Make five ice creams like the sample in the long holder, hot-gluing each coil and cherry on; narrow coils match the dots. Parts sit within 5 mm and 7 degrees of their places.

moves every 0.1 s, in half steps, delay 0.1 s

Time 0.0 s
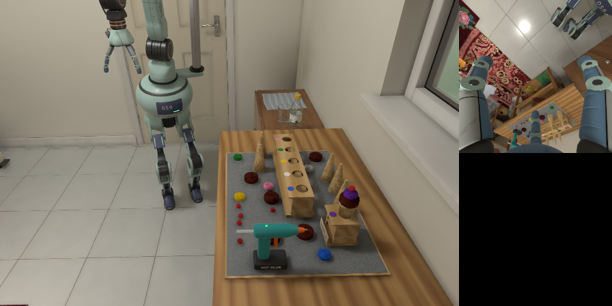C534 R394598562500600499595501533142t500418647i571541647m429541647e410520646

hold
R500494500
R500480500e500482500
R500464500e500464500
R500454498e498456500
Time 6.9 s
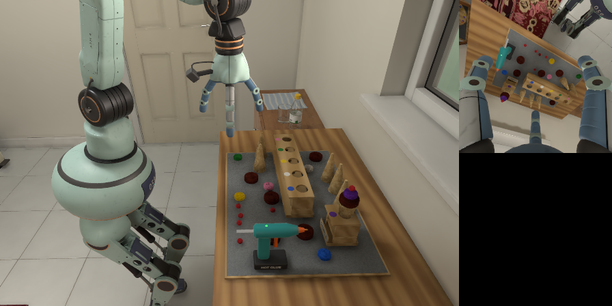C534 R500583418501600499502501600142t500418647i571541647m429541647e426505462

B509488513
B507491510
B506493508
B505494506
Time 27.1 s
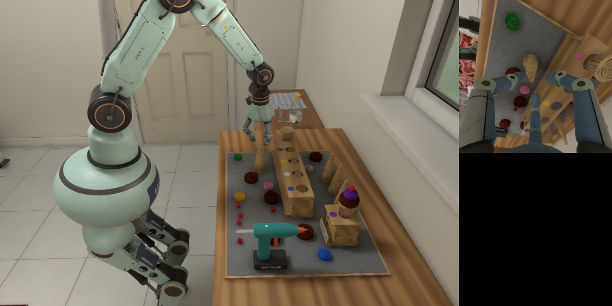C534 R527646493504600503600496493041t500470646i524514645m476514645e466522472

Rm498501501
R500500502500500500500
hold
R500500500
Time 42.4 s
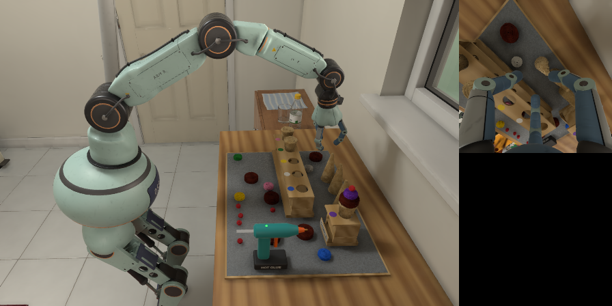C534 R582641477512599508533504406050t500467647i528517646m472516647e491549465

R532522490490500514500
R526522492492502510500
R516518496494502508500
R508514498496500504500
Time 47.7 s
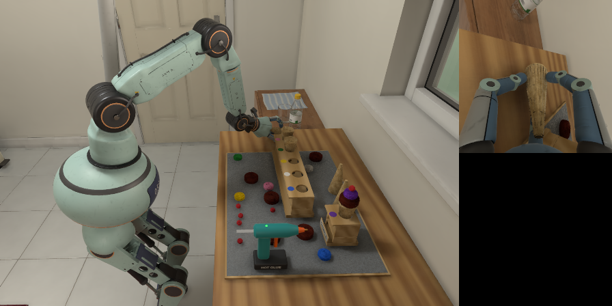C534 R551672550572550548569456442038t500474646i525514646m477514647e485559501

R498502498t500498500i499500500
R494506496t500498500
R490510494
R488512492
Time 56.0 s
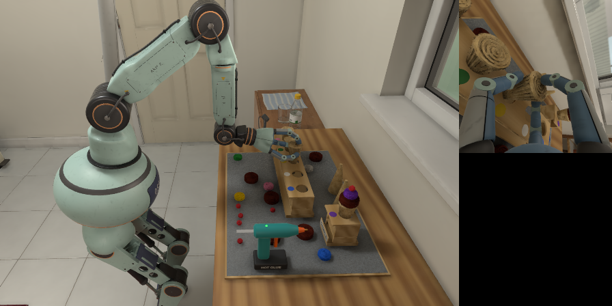C534 R554645474597526500513452413038t500468646i516509646m474516646e485541471

R498522500t500505498i496498498m506496498
R500510500t500502499i498499499m502499499
R500504500t500499500i501501500m499500500
Rt500497500i503502500m497501500
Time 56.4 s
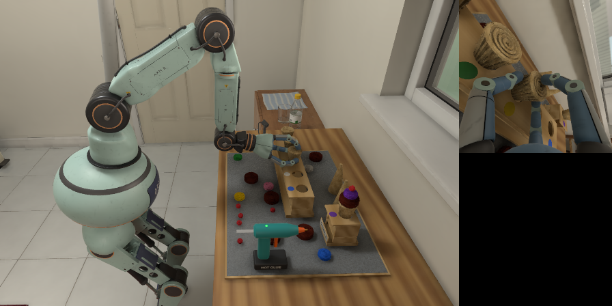C534 R554649474597526500513452413039t500468646i517509646m474516646e489547471

Rt500495500i504503500m496502500
Rt500492500i514508500m493503500
Rt500496500m496502500
Rt500501500
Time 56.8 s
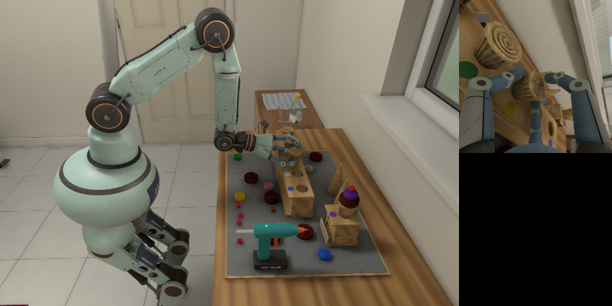C534 R554649474597526500513452413054t500461646i525515647m468519647e489547471

Rt500502500
Ri502501500
hold
hold
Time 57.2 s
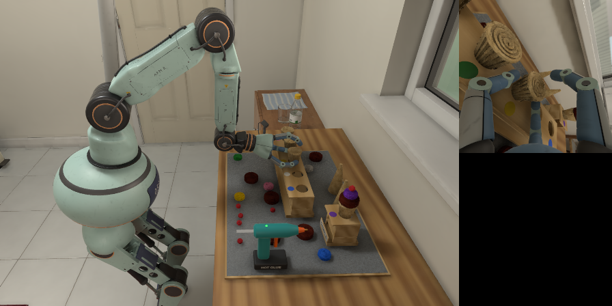C534 R554649474597526500513452413058t500463646i532518646m468519647e489547471

hold
hold
hold
hold
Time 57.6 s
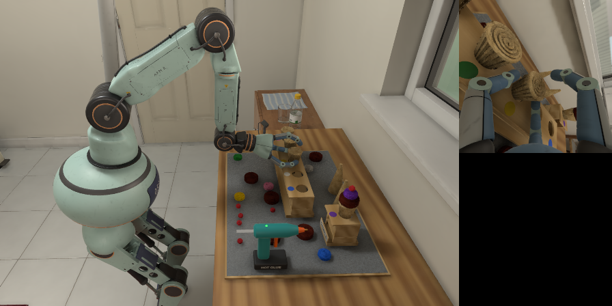C534 R554649474597526500513452413059t500463646i532518646m468519647e489547471

hold
hold
hold
R494496500
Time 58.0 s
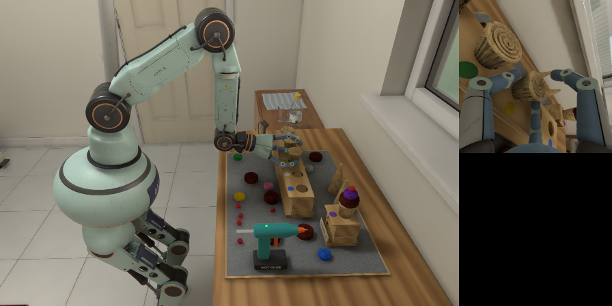C534 R554649474597526500513452413059t500463646i532518646m468519647e489547471

R486492500
R474484500
R466474500500500502500
R470456496502500510500
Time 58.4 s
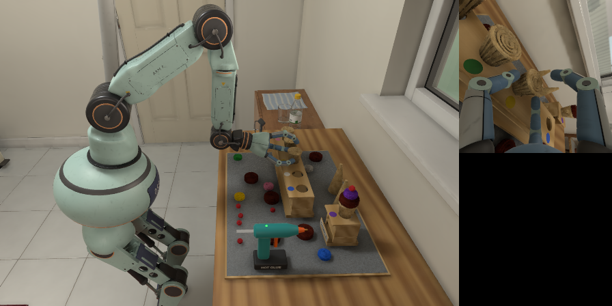C534 R550647474596526500513452413059t500463646i532518646m468519647e488545471

R482440488506502520500
R504438472508504528500
R526448458508506534500t500505500i497498500m504497500
R542464452506508538500t500503499i496498499m504497499
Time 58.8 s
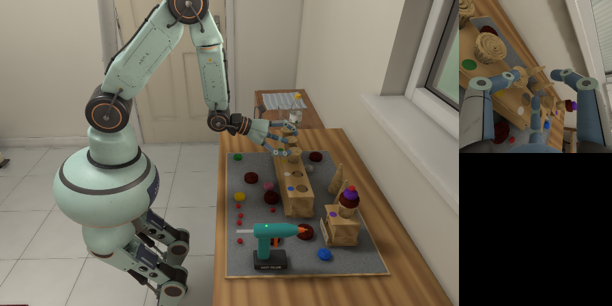C534 R548635470591542500519458411058t500463646i532518646m468519647e473527467

R550480452506508542500t500503500i497498500m503498500
R554492454506506546500t500502499i496498499m503498499
R554500456508506548500t500501501i500500501m501500501
R552504458508508548500t500502500i497498499m504498499
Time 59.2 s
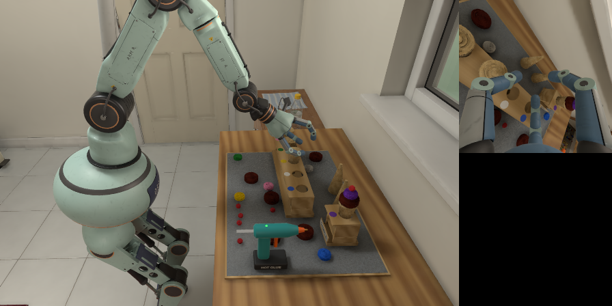C534 R559632459573568498526469408049t500467646i528516646m472516646e463518460

R552508458508508550500t500499501i501500501m500500501
R552512460508506548500t500499500i501501500
R552514460508504548500
R548516464504502544500
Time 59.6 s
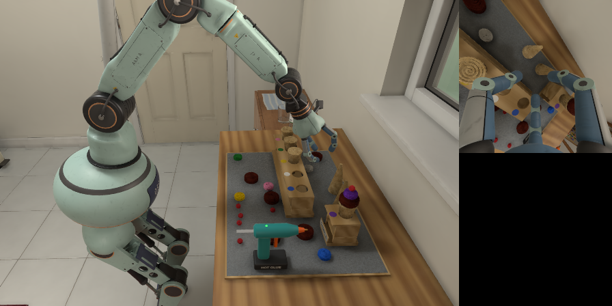C534 R570634450544590500529485406049t500467646i528516646m472516647e471525456

R546516468502500538500t500501500
R544518468502500532500
R542520470502500528500
R540522472500500524500
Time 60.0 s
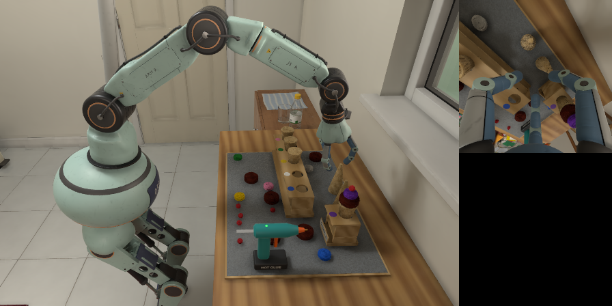C534 R579638443517599501532496405050t500467646i529517646m472516647e487543452

R538524474498500520500
R532528478498500514500
R526530482498500510500
R516522490498500506500
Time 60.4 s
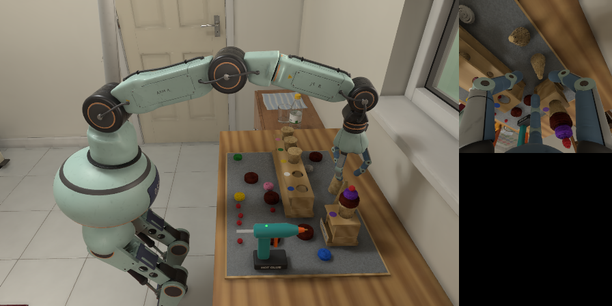C534 R586645438502600500532500405049t500467646i529517646m472516647e498567448

R508516496500500504500
R504506498
hold
hold
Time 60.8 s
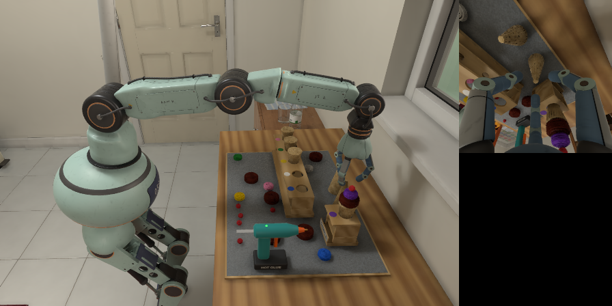C534 R588647436499600500532500405049t500467646i529517646m472516647e502581447

hold
hold
R500512500
R500526500
R500548498
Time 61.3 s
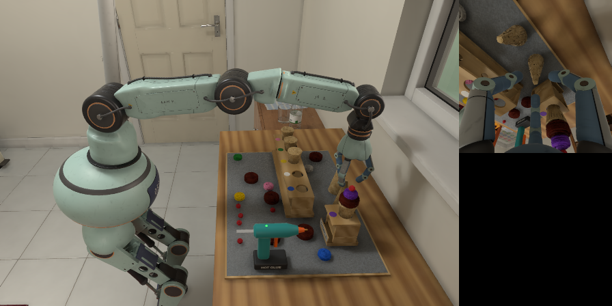C534 R588649436500600500532500405049t500467646i529517646m472516647e502581447

R500566498
R498574498
R500568498
R500550500
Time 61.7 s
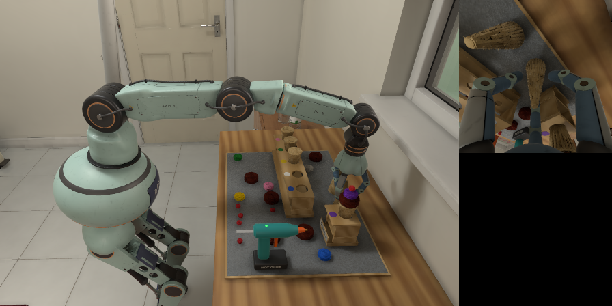C534 R587663436499600500532500405049t500467646i529517646m472516647e503587447

R500530500t500504500i496498500m505497499
R500514500
Rt500504500i496498500m505497499
Rt500504500i496498500m504498500
